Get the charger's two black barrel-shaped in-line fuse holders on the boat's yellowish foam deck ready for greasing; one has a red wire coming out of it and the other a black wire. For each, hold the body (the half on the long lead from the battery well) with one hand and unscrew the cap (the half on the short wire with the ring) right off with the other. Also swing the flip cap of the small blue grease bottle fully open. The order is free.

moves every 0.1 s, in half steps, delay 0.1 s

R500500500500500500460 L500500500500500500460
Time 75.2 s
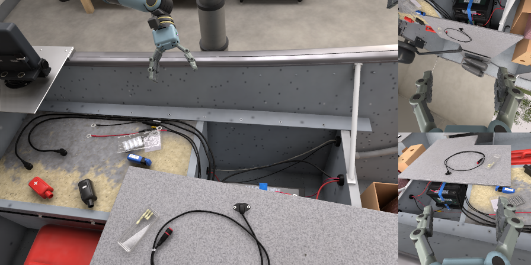C556 R464647399516549414402518492104e391617496 L587605411451551429587530462104e575611510

R497498497504504499460 L506500487499494498460
R492494494509510495460 L518498465496486495460
R486490490512516492460 L532500443492478490462
R483492487518522490460 L544502427491470484500
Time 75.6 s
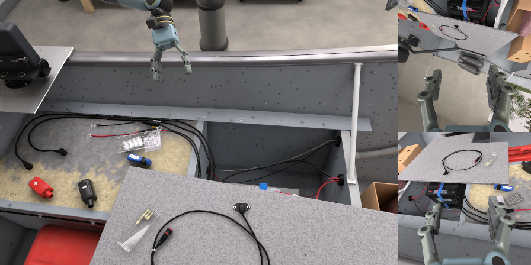C556 R462646398513553416402522499067e389616492 L591605404460551424592526469067e574609508

R481492485522526489460 L559508416489462474500
R481492487523528486467 L577514408488456462500
R481494487527532485500 L587518411487456445500
R479494486529536484500 L587522424490460430500
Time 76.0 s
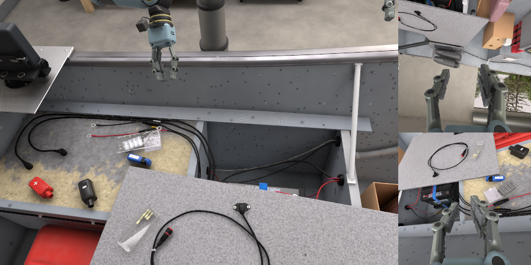C556 R458645396502566425408530524020e388613478 L606609385497549413600498495056e570603500

R479494486529538486500 L575520440493470420500
R477494488531540486500 L560514457498482415500
R478492490530540488500 L543506469501492413500
R477490488530540488500 L525498473503500413500
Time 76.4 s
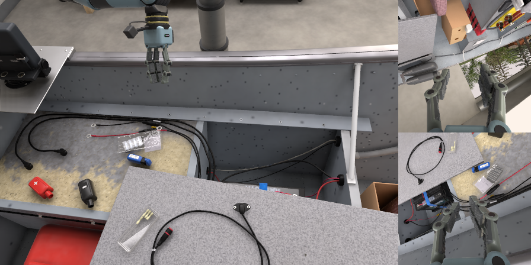C556 R454644393491581442422531555020e388607462 L620612374535535413581442509056e566598495

R479490488530540488500 L505494475505508412500
R477488488528542489500 L488492476508514413500
R478488490526540489500 L476488478508518420500
R480488490526538489500 L468486479506520427500
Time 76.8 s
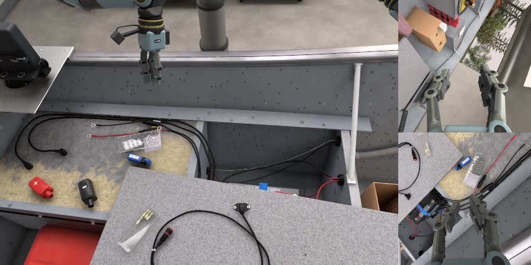C556 R449642390485592464446523581020e388599450 L618611368542513410531405501056e565595493

R482488491524534490500 L460488481506522433500
R485488492520530489500 L455490483504524440500
R487488494518526490500 L451490484504524446500
R488490495518526490500 L445492486504528446500
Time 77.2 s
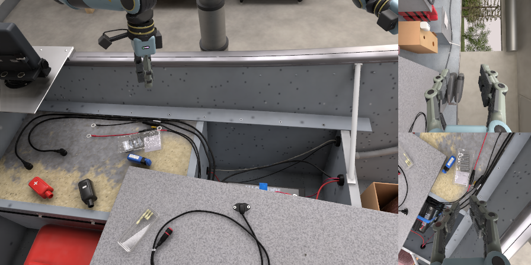C556 R446640389487598483468512594020e388592444 L609609364529499404485401497056e565594492

R487490494518528490500 L430490485503534438500
R487488492518528490500 L413492486502540430500
R487488492517528488500 L402496490502544428500
R489490493515526489500 L398500497502548430500
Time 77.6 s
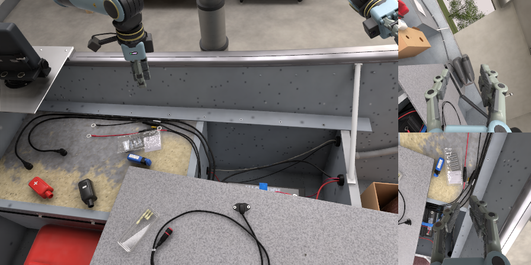C556 R443638387493600499489501599020e387586440 L591607361499493400439421507056e566591491

R489492493513522489500 L396502509501552432500
R492492494510516492500 L398508516502554434500
R495494497505508496500 L402512523502556436500
L411512531505556437500
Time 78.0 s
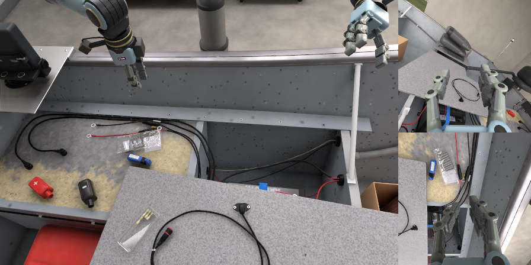C556 R441636386499600507500493600020e386582439 L569609364459504409416459535056e567587489

L426514537506552441500
R501500502500500500500 L441514540508548447500
L456512539509542455500
L470510537510536461500
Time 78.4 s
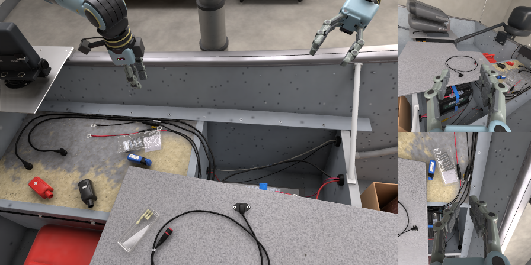C556 R441637386500600507501493600020e386582439 L555613372437529428423490563056e566584488

L481506533510530465500
L491502524508522474500
L498498513504512486500
hold
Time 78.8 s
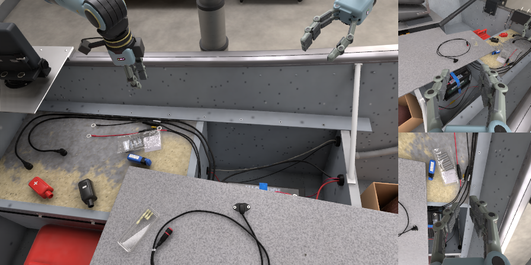C556 R441637386500600507501493600020e386582439 L553614377434546441433500575056e566580486

hold
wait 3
L498498501
hold
L499498503
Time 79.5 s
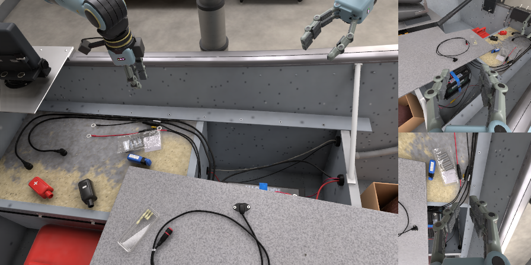C556 R441637386500600507501493600020e386582439 L553614377433546441434500575056e566580486

hold
hold
hold
R500504500 L500504500
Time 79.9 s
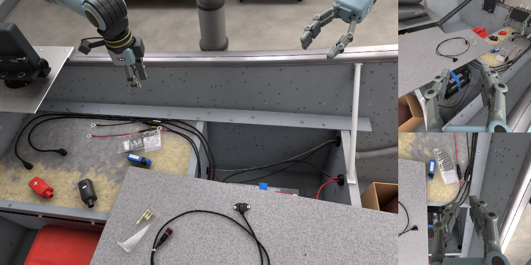C556 R441637386500600507501493600020e386582439 L553614377433546441434500575056e566581486

R500514500e500516500 L500512500e502508499
R500526500e500526500 L500524500e502528499
R501536502e499536498 L501538502e500540500
R501544502e501544502 L500546500e502536499
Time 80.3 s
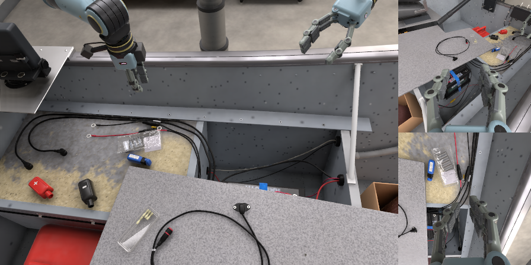C556 R441642386500600507501493600020e386588439 L553619377433546441434500575056e566585486

R500548500e503548501 L500548500e504534499
R498544501e500544500 L501542502e502540499
R498538501e500540500 L501538502e500542500
R501536502e500536500 L501536502e500538500
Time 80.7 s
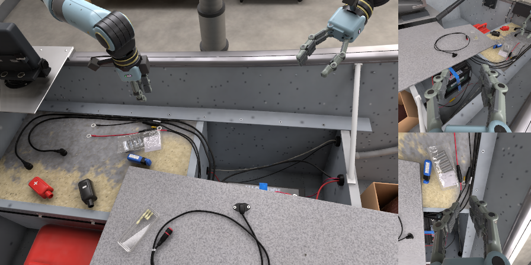C556 R441652386499600507501493600020e386597439 L553629377433546441434500575056e566594486

R501534502e500536500 L500534500e500536500
R500534500e499534498 L500534500e500540500
R500538500e499538498 L500538500e500542500
R500540500e500540500 L501542502e500544500
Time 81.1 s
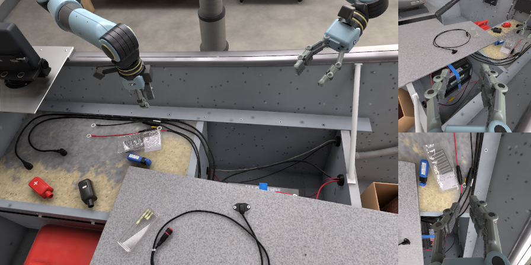C556 R441660386500600507501493600020e386605439 L553637377433546441434500575056e566602486

R501538502e499536498 L499540503e500542500
R499534503e497534499 L501534502e500540500
R499536503e499534498 L498536501e500540500
R500538500e499536498 L500538500e500542500
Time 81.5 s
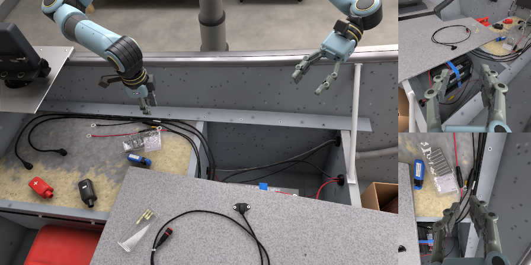C556 R441668386499600507501493600020e386613439 L553646377433546441434500575056e566611486

R500540500e499538498 L500540500e500546500
R500540500e499538498 L501540502e500548500
R501538502e497534499 L499538503e498546501
R501534502e497530499 L498532501e498542501
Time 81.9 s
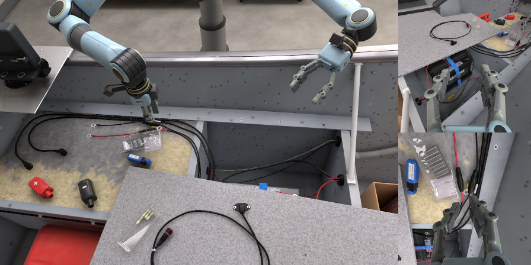C556 R441677386499600507501493600020e386621439 L553655377433546441434500575056e566621486

R501528502e497524497 L500528500e497542499
R500518500e494514494 L500520500e498542501
R498508501 Le498526501
hold
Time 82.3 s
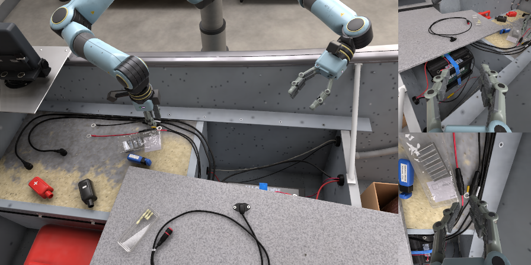C556 R441682386499600507501493600020e385624438 L553659377433546441434500575056e565629486

hold
hold
hold
R501518497 L502502499
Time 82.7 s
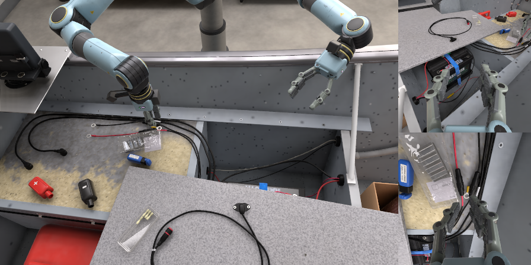C556 R441682386500600507501493600020e385624438 L553659377433545441434500575056e565629486

R501536496500498500500 L502504499
R501544496 L502506499
R501542496500498500500 L502504499
R501538497 L502504499
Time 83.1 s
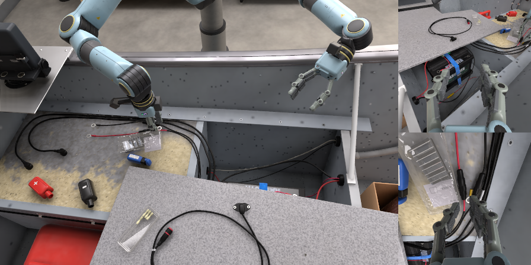C556 R441690384500600507499493600020e389634440 L553660377433546441434500575056e566627486

R500532500 L502504499
R501524502
R501516502
hold
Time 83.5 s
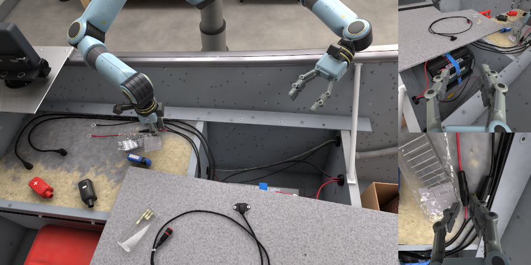C556 R441694385499600507499493600019e391638442 L553660377433545441434500575056e567626486

R500510500
R499510498
hold
hold
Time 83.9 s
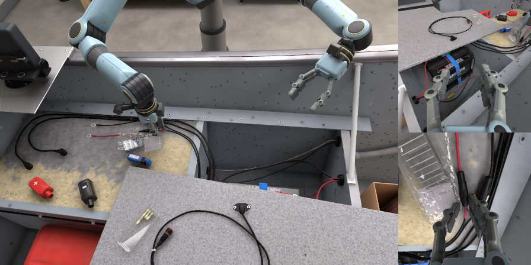C556 R441695385499600508499492600019e391639442 L553660377433545441434500575056e567626486

hold
L499502496
hold
R499508498498500501500
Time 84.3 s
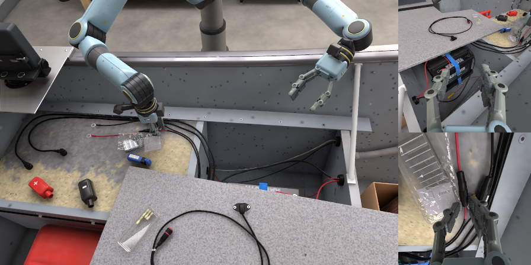C556 R441695385499600508499492600019e391639442 L553660376433545441434500575056e567625485

hold
L499502498
hold
R501508497497500499479
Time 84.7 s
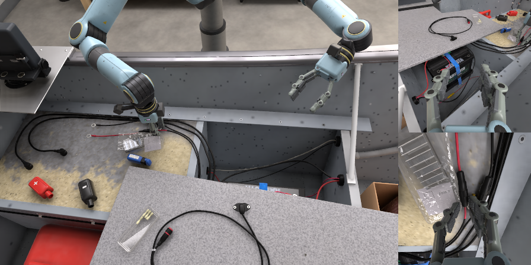C556 R441695385499600508499492600019e391639442 L553661376433545441434500575056e567625485

hold
hold
R500510494
hold
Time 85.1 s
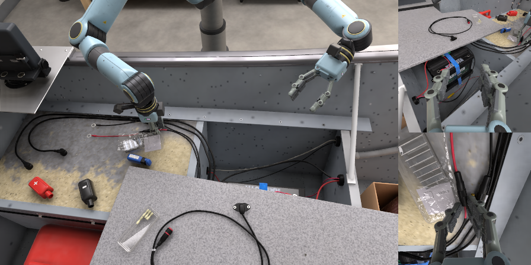C556 R441694385499600507499492600011e391639442 L553661376433545441434500575056e567625485

hold
hold
hold
R500494500500500500500 L499500498
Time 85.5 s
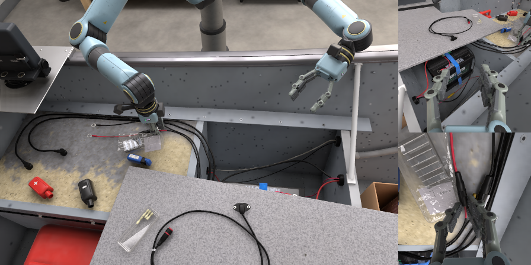C556 R441695384499600507499493600011e391639442 L553661376433545441434500575056e567625485

R502476499
R502462499
R501460502
R499474503
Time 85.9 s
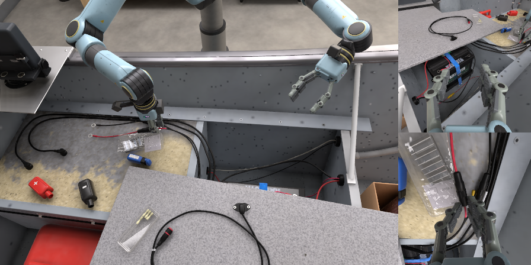C556 R442688384499600507499493600011e389634440 L553661376433545441434500575056e567624485

hold
R500498500
hold
R500496500500502500500
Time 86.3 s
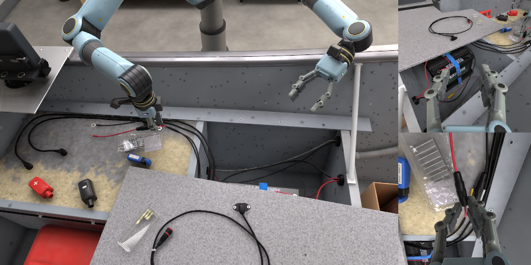C556 R442687384499600507499493600011e389633439 L553661376433546441434500575056e567624485

R505482496502508499500
R511468488501518497500
R522464478502536493500
R532464469503552491500
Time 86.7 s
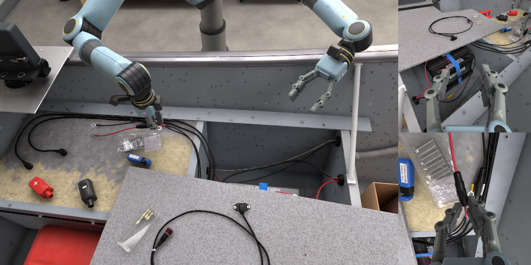C556 R444682382502600508514491599011e391634437 L553661376433546441434500575056e567624485

R541464459507566489500
R548464455510574486500
R556466452514576485500
R560468453518576486500
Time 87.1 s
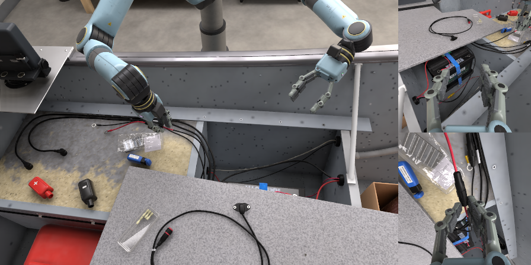C556 R454674372518598511560480577011e403639431 L553661376434546441434500575056e567624485

R567472455525576486500
R574474457529574484500
R582478461532572488500
R591482464537570490500
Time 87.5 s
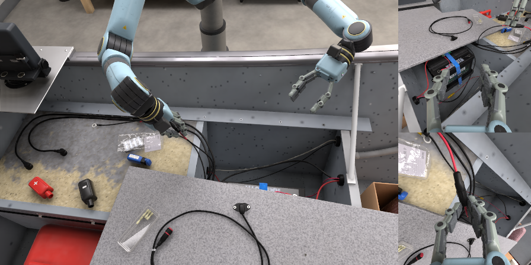C556 R469668362537591517587460528011e421642423 L553661376434546441434500575056e567624485

R603488469541570495500
R612492474542568499500
R618496483542566505500
R623502490540564512500
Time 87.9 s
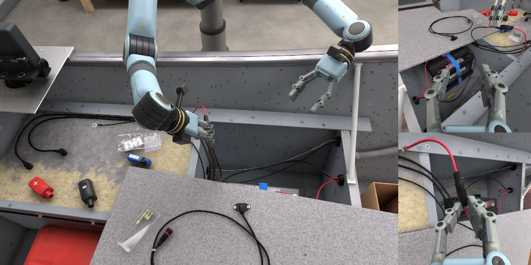C556 R493666356549584524586459470011e443638416 L553661376434546441434500575056e567624485

R623510498536564520500
R621516503531562526500
R614520509524558528500
R606520514516552530500
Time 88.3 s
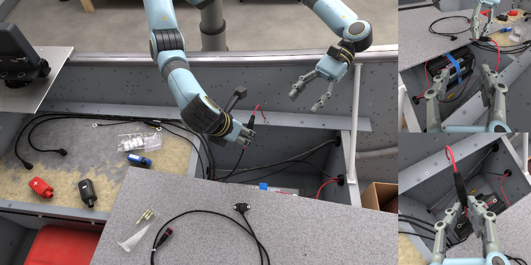C556 R519669356545586524567485427011e465633416 L553661376434546441434500575056e567624485

R592512525511540526500
R578498534506526517500
R560486537502514508500
R545482536
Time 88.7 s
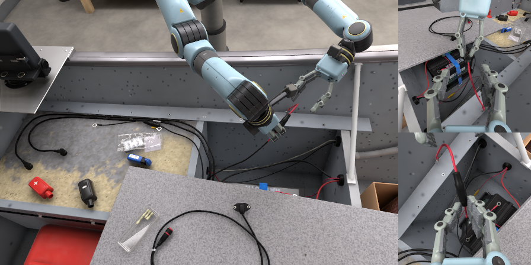C556 R536669362537590520550498414011e478632420 L553661376433546441434500575056e567624485

R533482531
R525486526
R513492515
hold
